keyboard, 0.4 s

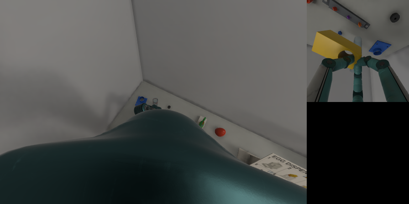R 10 739 282, 3 87 49, -89 -20 41, 2, tips 0 -16 152, 6 3 148, -5 3 148. Base. Camera 912, 0 91 42, 100 0 0

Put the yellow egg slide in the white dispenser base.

> d86 r12 s6 i12 e37 j14 z10
